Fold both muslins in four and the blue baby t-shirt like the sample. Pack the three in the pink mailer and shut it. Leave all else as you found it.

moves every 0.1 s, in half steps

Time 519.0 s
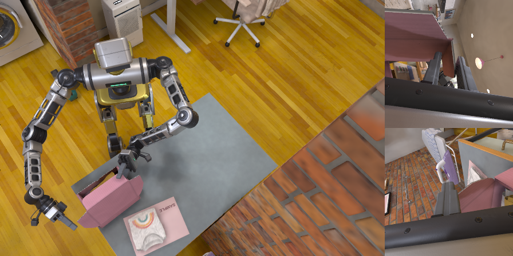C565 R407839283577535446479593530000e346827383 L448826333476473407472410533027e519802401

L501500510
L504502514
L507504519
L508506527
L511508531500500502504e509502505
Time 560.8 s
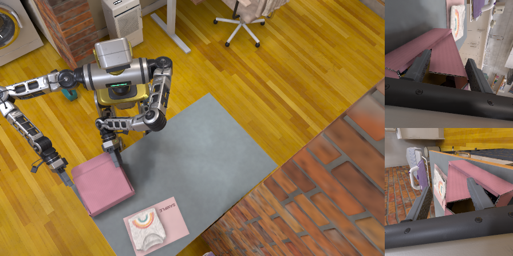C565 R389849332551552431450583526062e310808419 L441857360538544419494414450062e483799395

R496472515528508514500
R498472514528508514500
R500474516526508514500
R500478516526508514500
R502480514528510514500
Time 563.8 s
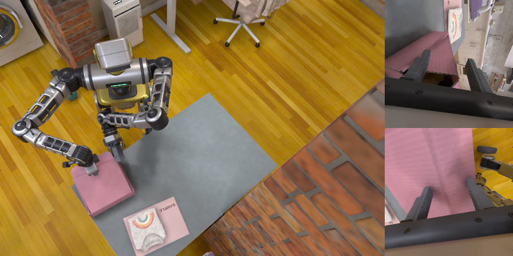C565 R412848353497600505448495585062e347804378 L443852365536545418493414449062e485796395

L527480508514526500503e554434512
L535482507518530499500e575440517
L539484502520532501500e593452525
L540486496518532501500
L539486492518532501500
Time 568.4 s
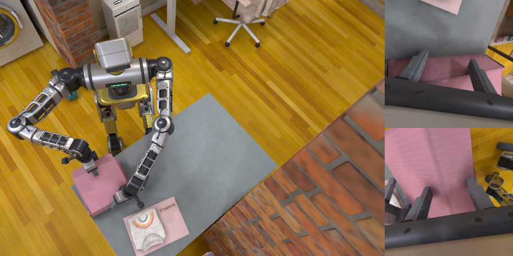C565 R412851352507599488449514585062e340806382 L442879317459588475425452455071e493814395

R501508496491500495500
R502506498495500497500
hold
hold
hold
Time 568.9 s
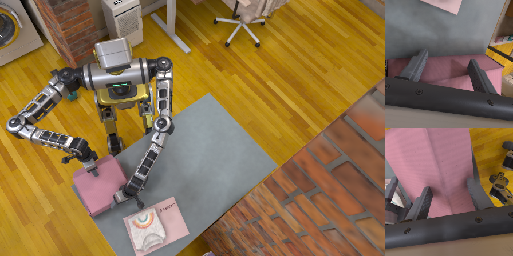C565 R412852352510598484449518584062e339807383 L442879317459588475425452455071e493814395

R500504498
R501508496
R501510496
R501510496496500499500
R503510495495500497500
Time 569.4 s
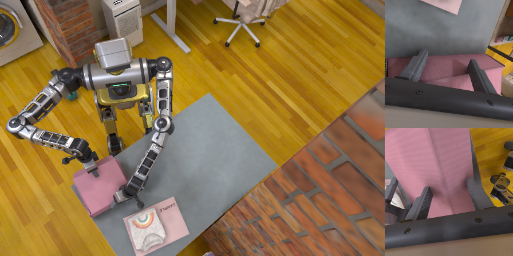C565 R413854351510598483449520584062e339808383 L442879317459588475425452455071e493814395

R503510493495500497500
R503510493498500498500
R503512493
R505512493500500500500
R505512493502500502500
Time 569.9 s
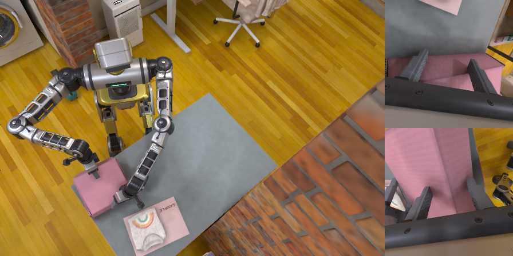C565 R413856350511598482449521584062e339809383 L442878317459588475425452455071e493814395

R505512493
R505512493
R505512495502500500500
R505512495
R505512493
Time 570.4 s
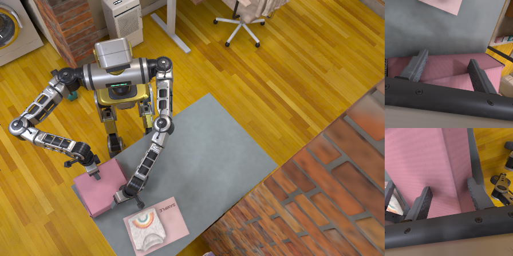C565 R414859349510598484449518584062e340810382 L442878317459588475425452455071e493814395

R505510493500500500500
R503510495502500502500
R503510495
hold
R503506495
R503506495
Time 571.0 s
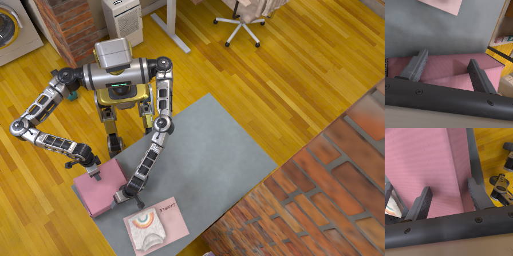C565 R414860349509599485448517584062e341810382 L442878317459588475425452455071e493814395

hold
hold
R503504493
R505506493
R505506491502500500500
hold
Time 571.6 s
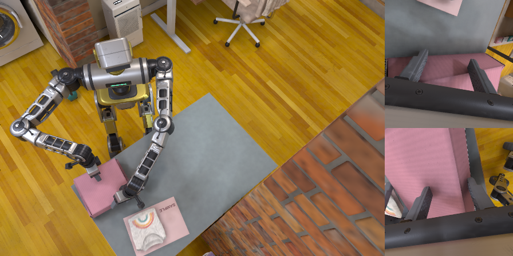C565 R414860349509599486448516584063e342810381 L442878317459588474425452454071e493814395

R503506491
R505506491
R505506491500500500500
hold
hold
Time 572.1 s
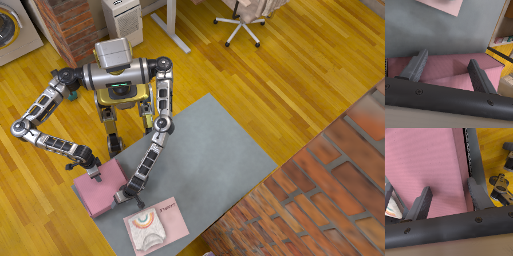C565 R414861348508599486448516584062e342811381 L442878317459588474425452454071e493814395

hold
R503504493500500500500
hold
R501506496498500498500
R502510498495500497500
R500512498495500497500
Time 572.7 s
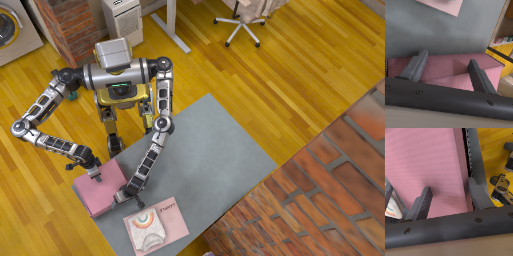C565 R414862348509598485448517584062e342811381 L442878317459588474425452454071e493814395

R500512498495500497500
R500512498493500497500
R500512498493500497500
R500510498495500497500
R502510498495500497500
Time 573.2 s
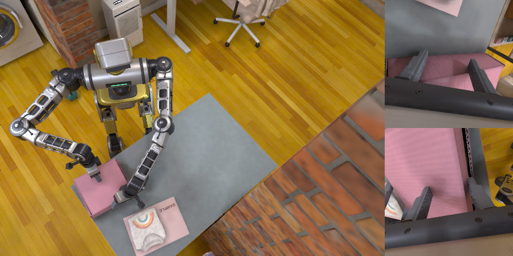C565 R414864348512597480449523583062e339812383 L442878317459588474425452454071e493814395

R502510498495500497500
R502508498
R502504498498500498500
hold
R501502496
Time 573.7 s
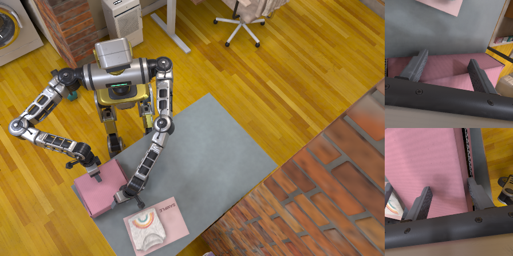C565 R414865348514597478449526582062e338813384 L442878317459588474425452454071e493814395

hold
R502502498502500500508
R498500502507500503500
R495498507511500506516
R494496511513500508500
R494494511511500508500 L500500502
